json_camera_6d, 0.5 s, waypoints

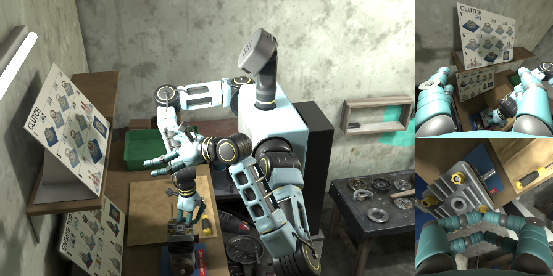R -51 298 1549, 11 85 51, 48 -50 72, 1, tips 19 -10 108, 19 8 108, -19 6 108, -19 -7 108. L -115 33 1164, -81 3 58, 40 -69 60, 112, tips 19 66 131, 19 -66 131, -19 -66 131, -19 66 131. Base. Camera 1305, -3 -83 -55
{"right": {"position": [-0.051, 0.298, 1.549], "rotation": [-0.867, -0.168, 0.468, 0.485, -0.497, 0.720], "gripper": 0.001, "thumb": [0.019, -0.010, 0.108], "index": [0.019, 0.008, 0.108], "middle": [-0.019, 0.006, 0.108], "ring": [-0.019, -0.007, 0.108]}, "left": {"position": [-0.115, 0.033, 1.164], "rotation": [-0.424, -0.720, -0.549, 0.401, -0.693, 0.599], "gripper": 0.112, "thumb": [0.019, 0.066, 0.131], "index": [0.019, -0.066, 0.131], "middle": [-0.019, -0.066, 0.131], "ring": [-0.019, 0.066, 0.131]}, "base": [0.000, 0.000, 0.000]}

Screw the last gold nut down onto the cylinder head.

{"right": {"position": [-0.071, 0.305, 1.541], "rotation": [0.043, -0.473, 0.880, 0.999, -0.003, -0.050], "gripper": 0.000, "thumb": [0.019, -0.007, 0.107], "index": [0.019, 0.004, 0.106], "middle": [-0.019, 0.004, 0.106], "ring": [-0.019, -0.004, 0.106]}, "left": {"position": [-0.115, 0.033, 1.164], "rotation": [-0.424, -0.721, -0.548, 0.401, -0.692, 0.600], "gripper": 0.112, "thumb": [0.019, 0.066, 0.131], "index": [0.019, -0.066, 0.131], "middle": [-0.019, -0.066, 0.131], "ring": [-0.019, 0.066, 0.131]}, "base": [0.001, 0.000, 0.000]}
